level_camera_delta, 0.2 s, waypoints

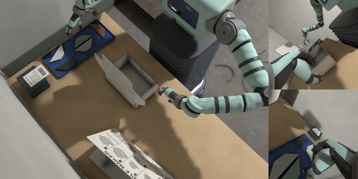R -306 1282 896, -4 99 -9, -69 -10 -72, 54, tips 13 7 105, 18 73 105, 3 73 106. L 157 1241 509, -19 97 17, 71 26 -66, 40, tips 12 -13 105, 17 -66 105, 3 -65 105. Base. Camera 2194, 1 92 40, 100 -1 0

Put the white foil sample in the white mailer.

R480505483501529499501t500499500i500501500m500500500 L500500500500500500501t500500500i500500500m500499500 B500500500
